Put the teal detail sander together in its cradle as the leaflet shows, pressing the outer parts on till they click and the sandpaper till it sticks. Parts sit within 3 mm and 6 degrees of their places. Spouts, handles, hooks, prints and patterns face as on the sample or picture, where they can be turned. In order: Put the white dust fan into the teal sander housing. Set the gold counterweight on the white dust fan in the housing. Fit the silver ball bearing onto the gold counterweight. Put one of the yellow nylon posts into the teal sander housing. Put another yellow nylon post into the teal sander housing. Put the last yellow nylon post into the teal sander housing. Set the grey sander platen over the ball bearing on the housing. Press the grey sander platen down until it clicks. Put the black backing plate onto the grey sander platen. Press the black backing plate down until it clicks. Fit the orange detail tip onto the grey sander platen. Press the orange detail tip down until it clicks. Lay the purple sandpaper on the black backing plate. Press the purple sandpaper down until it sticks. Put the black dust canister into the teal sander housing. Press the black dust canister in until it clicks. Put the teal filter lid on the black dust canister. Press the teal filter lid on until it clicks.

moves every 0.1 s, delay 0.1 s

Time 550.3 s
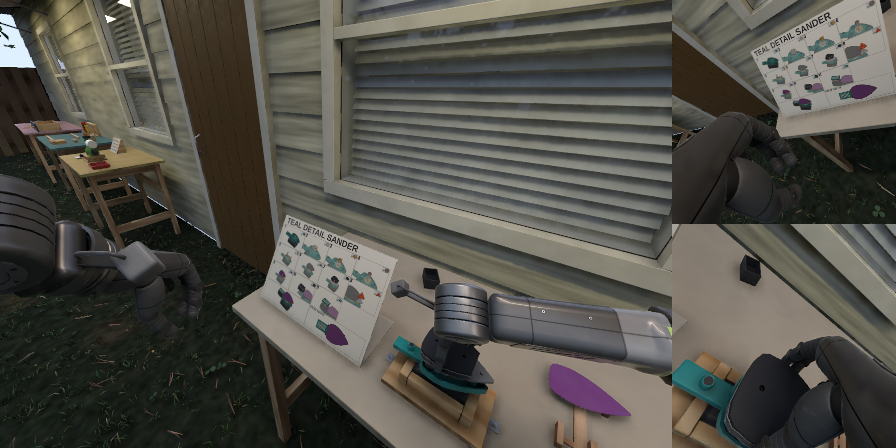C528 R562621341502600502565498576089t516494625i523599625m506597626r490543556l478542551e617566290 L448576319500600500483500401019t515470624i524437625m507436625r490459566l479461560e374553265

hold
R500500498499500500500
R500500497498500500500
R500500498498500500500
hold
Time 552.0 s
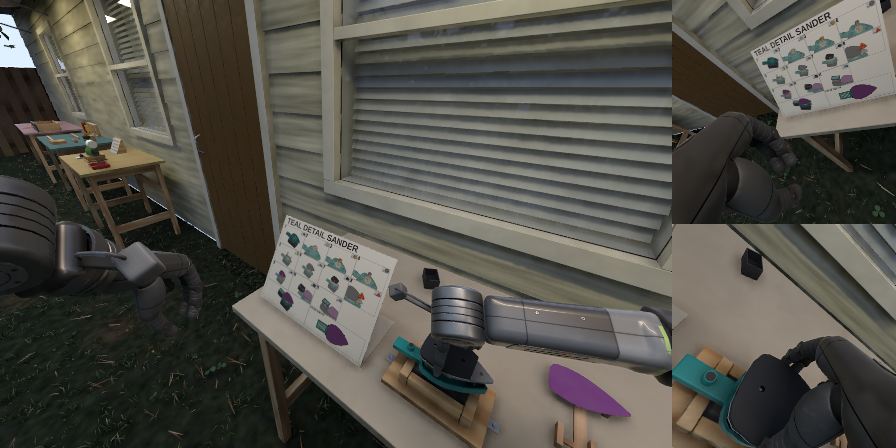C528 R561624341502600500565499576091t515493624i523600625m506598626r490543556l478542551e616566290 L448576319500600500483500401019t515470624i524437625m507436625r490459566l479461560e374553265

Rt500499500i500502501m500502500
Rt500498499i500502500m500502500
Rt501497499i500504499m500507500r500500503l501498502
Rt501497499r500499504l500499503
R501499499m500504499r500498507l501498506
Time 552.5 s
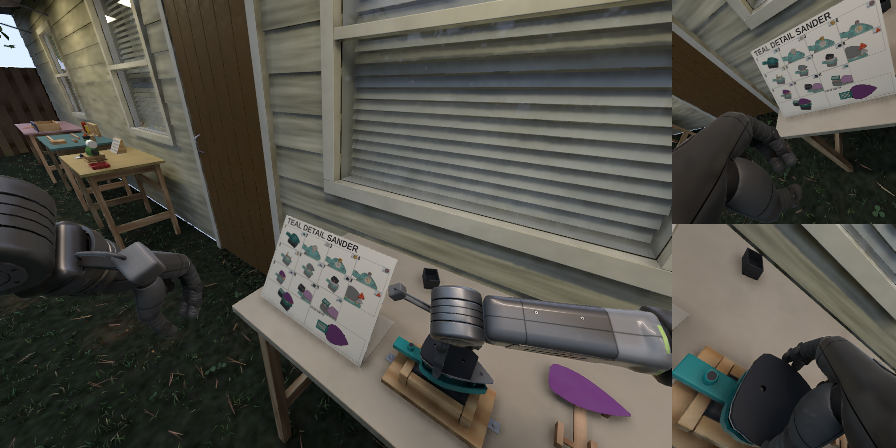C528 R561624341502600499565499576096t514490623i524604625m506604626r490542558l478541552e616566291 L448576319500600500483500401019t515470624i524437625m507436625r490459566l479461560e374553265

Rl500499504
Rt500499500r500500503
Rr500500502l500500502
Rr500500502
hold
R500492499r500500502l500500501
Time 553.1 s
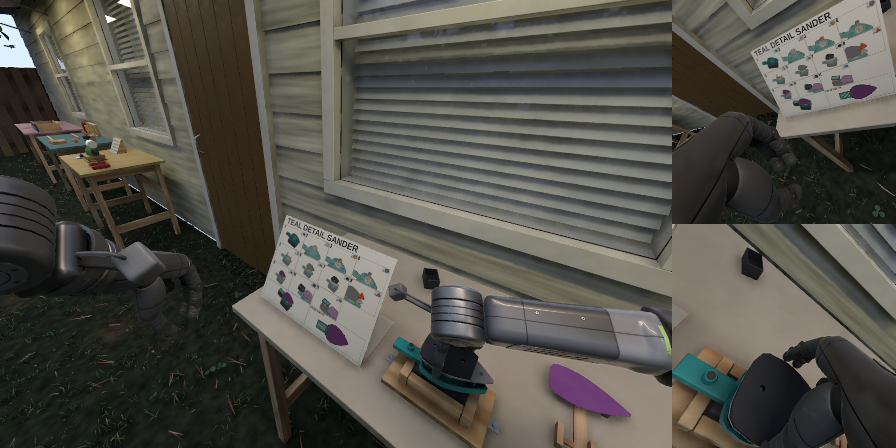C528 R561623340502600499565499576096t515488623i524606624m506606625r490541564l478540558e616566290 L448576319500600500483500401019t515470624i524437625m507436625r490459566l479461560e374553265

R499483498
R493482490
R484488479500500501500l501500501
R479495473
R480499474500500501500e491496509
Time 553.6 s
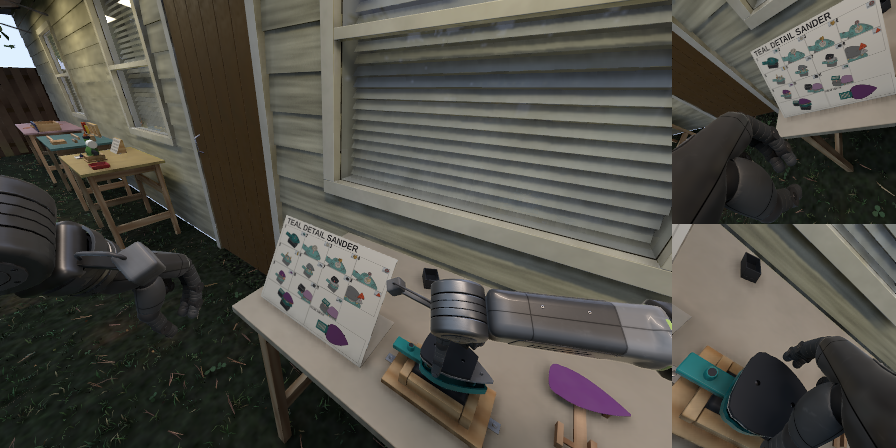C528 R558618337501600500565499576096t515488623i524606624m506606625r490541566l478540559e615564291 L447576319500600500483500401019t515470624i524437625m507436625r490459566l479461560e374553265

R487501482e492493507
hold
hold
hold
hold
